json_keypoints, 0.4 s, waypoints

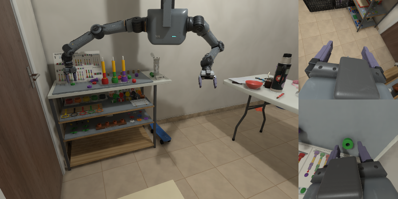R 194 -839 875, 0 0 -100, 85 -53 0, 57. L 357 320 923, 78 0 -62, 0 -100 0, 94. Base. Camera 1534 30 1326, -91 -11 -41, -12 99 0
{"right": {"points": [193.4, -839.8, 994.5, 161.2, -818.8, 874.6, 226.3, -859.8, 874.5]}, "left": {"points": [263.0, 320.1, 998.1, 357.0, 263.2, 923.5, 356.9, 377.2, 923.5]}, "base": [0.0, 0.0, 0.000]}

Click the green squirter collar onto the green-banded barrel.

{"right": {"points": [193.0, -839.6, 968.8, 177.6, -829.3, 848.8, 208.9, -849.0, 848.8]}, "left": {"points": [263.1, 320.2, 998.5, 357.1, 263.3, 923.9, 356.9, 377.3, 923.9]}, "base": [0.0, -0.2, 0.001]}
